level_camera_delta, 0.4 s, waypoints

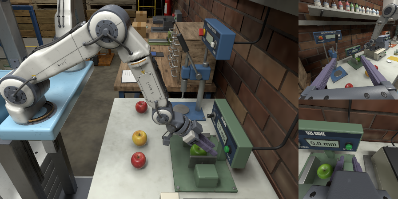R 231 537 503, 76 65 -3, -4 0 -100, 26. L -180 329 1025, 83 7 -56, -56 1 -83, 80. Camera 1597, 1 55 84, 100 -1 0

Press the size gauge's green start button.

R514500500501501499474 L500500500
